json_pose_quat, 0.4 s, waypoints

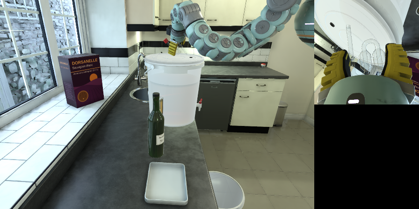R 578 -266 469, 2 -63 -78, 51 67 -53, 63. Camera 612 710 565, 6 -92 -39, -100 -7 0
{"arm": {"position": [0.578, -0.266, 0.469], "rotation": [0.095, 0.248, 0.910, -0.318], "gripper": 0.063}}

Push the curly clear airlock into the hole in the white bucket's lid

{"arm": {"position": [0.551, -0.329, 0.480], "rotation": [0.265, 0.377, 0.854, -0.241], "gripper": 0.052}}
